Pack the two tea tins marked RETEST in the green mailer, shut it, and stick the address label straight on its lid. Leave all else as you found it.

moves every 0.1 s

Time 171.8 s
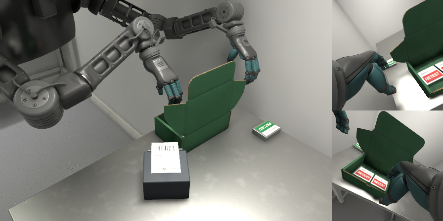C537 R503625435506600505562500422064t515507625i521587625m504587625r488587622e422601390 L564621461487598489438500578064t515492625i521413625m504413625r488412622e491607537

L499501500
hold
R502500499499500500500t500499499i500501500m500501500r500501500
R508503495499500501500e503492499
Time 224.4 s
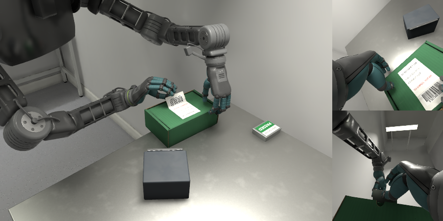C537 R507629447597515479509404473025t515525624i521565625m504565625r488566621e407623393 L538635436485596525460471587038t515480624i521427626m504426625r488426622e491601520

R502502497509500507500 L502515499
R503502496510500508500t499497500 L501513500
R503502495511500508500 L500509500
R503504495511500508500 Lt500497500
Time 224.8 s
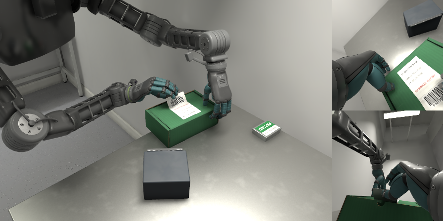C537 R508630446594528482519411459023t516527624i521565625m504565625r488566621e405624392 L539638436485596525460471587042t515483625i521427626m504426625r488426622e491602520

R503505495511500508500e499501498
R503506495510501508500t497493501e499500498 Lt500494500
R503504495508501506500t496491502
R501502498t495490502 Lt501493500
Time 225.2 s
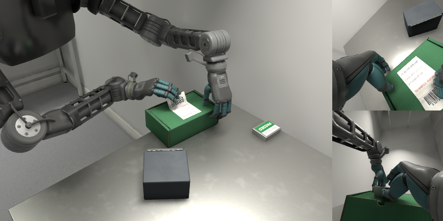C537 R509631445591539487527420447020t518530623i521565625m504565625r488566621e404624392 L539638436485595526460470587041t515483625i521427626m504426625r488426622e491602519

R499501500501500501500t494489502
R498500501500500501500t494489502 Lt501493499
R498498502t498498501 Lt501492499
Rt502507500
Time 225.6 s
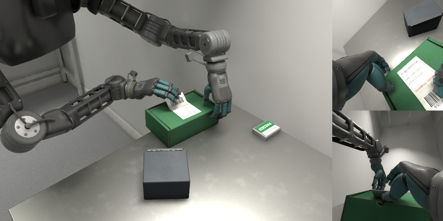C537 R509631445590541487528421446031t512519625i521565625m504565625r488566621e404624392 L539638436485595526460470587041t515483625i521427626m504426625r488426622e491602519

Rt502509499 Lt501491499
Rt502506499
Lt500490499
hold
